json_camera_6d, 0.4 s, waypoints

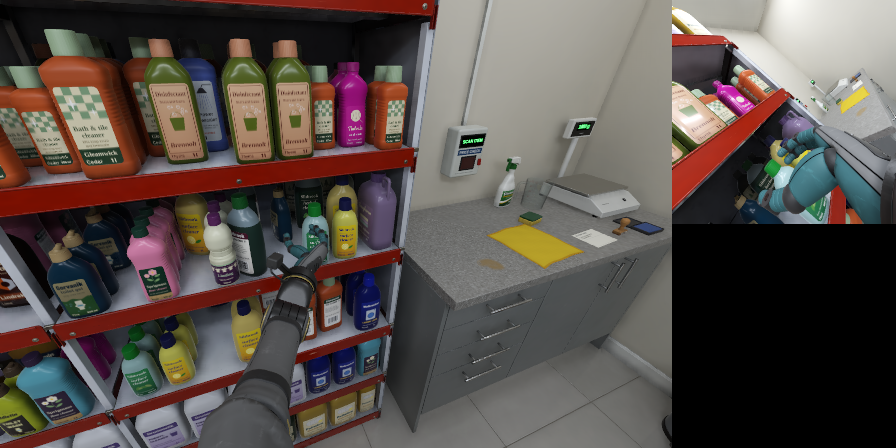R -77 21 615, -48 -53 69, 87 -24 43, 45, tips 13 11 104, 19 68 105, 5 68 105. Base. Head -31 29. Camera 1584, 0 -87 -49
{"arm": {"position": [-0.077, 0.021, 0.615], "rotation": [0.062, -0.813, -0.579, 0.872, -0.237, 0.427], "gripper": 0.045, "thumb": [0.013, 0.011, 0.104], "index": [0.019, 0.068, 0.105], "middle": [0.005, 0.068, 0.105]}, "base": [0.000, 0.000, 0.000], "head": [-0.543, 0.513]}

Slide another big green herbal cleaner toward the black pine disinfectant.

{"arm": {"position": [-0.077, 0.021, 0.614], "rotation": [0.062, -0.813, -0.578, 0.872, -0.237, 0.428], "gripper": 0.045, "thumb": [0.013, 0.010, 0.104], "index": [0.019, 0.068, 0.105], "middle": [0.005, 0.068, 0.105]}, "base": [0.038, -0.008, 0.001], "head": [-0.541, 0.513]}
